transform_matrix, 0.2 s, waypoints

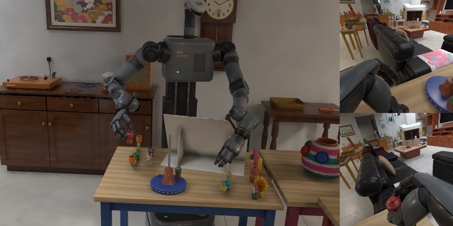R 562 -389 222, 58 45 -68, 62 -79 0, 27, tips 17 25 123, 26 69 125, 6 68 124, -14 43 56. L 713 -9 146, -19 -53 -83, -95 33 1, 55, tips 17 -11 124, 27 -82 125, 6 -83 124, -13 -40 67. Base. Camera 2054 -511 754, -94 19 -28, 19 98 3
right matrix: 0.531 0.617 0.581 0.562 0.420 -0.787 0.452 -0.389 0.736 0.004 -0.677 0.222; gripper: 0.027; thumb: 0.017 0.025 0.123; index: 0.026 0.069 0.125; middle: 0.006 0.068 0.124; ring: -0.014 0.043 0.056
left matrix: -0.265 -0.945 -0.191 0.713 -0.782 0.326 -0.531 -0.009 0.564 0.009 -0.826 0.146; gripper: 0.055; thumb: 0.017 -0.011 0.124; index: 0.027 -0.082 0.125; middle: 0.006 -0.083 0.124; ring: -0.013 -0.040 0.067
base: 0.000 0.000 0.000

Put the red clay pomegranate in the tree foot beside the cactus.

right matrix: 0.525 0.631 0.572 0.575 0.429 -0.776 0.462 -0.340 0.735 0.003 -0.678 0.184; gripper: 0.012; thumb: 0.021 0.055 0.112; index: 0.025 0.053 0.120; middle: 0.006 0.055 0.119; ring: -0.013 0.043 0.056
left matrix: -0.265 -0.945 -0.192 0.713 -0.782 0.327 -0.531 -0.009 0.565 0.009 -0.825 0.146; gripper: 0.054
